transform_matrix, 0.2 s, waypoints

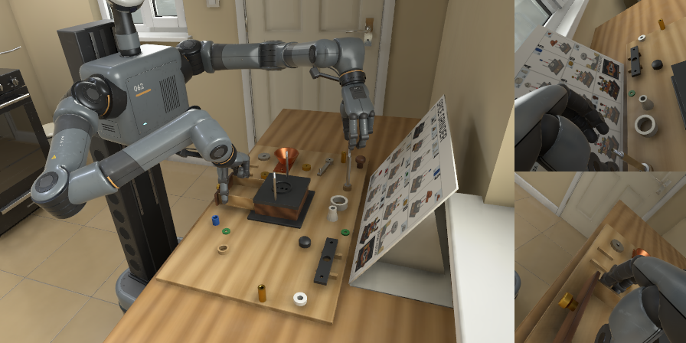R 469 -108 52, 0 2 -100, -19 98 2, 93, tips 17 -9 123, 29 100 125, 6 100 125, -14 42 56. L 725 71 163, 0 0 -100, -65 76 -1, 34, tips 17 -21 123, 26 -72 125, 6 -72 125, -13 -40 66. Base. Camera 1003 -778 610, -48 71 -52, 85 53 -7
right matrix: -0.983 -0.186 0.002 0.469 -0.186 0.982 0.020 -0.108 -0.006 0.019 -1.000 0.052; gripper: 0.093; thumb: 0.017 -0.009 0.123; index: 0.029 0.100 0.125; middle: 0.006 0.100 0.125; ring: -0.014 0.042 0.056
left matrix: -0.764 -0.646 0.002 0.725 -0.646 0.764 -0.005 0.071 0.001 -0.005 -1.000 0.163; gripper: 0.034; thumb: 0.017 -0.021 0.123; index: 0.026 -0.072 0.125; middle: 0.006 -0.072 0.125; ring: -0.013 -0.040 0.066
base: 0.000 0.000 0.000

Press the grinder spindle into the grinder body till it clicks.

right matrix: -0.982 -0.187 0.003 0.513 -0.187 0.982 0.019 -0.098 -0.007 0.018 -1.000 0.051; gripper: 0.078; thumb: 0.019 0.023 0.127; index: 0.028 0.083 0.127; middle: 0.006 0.083 0.124; ring: -0.013 0.042 0.056
left matrix: -0.773 -0.634 0.002 0.725 -0.634 0.773 -0.004 0.071 0.001 -0.004 -1.000 0.163; gripper: 0.020; thumb: 0.017 -0.026 0.123; index: 0.026 -0.067 0.125; middle: 0.006 -0.067 0.125; ring: -0.013 -0.040 0.067
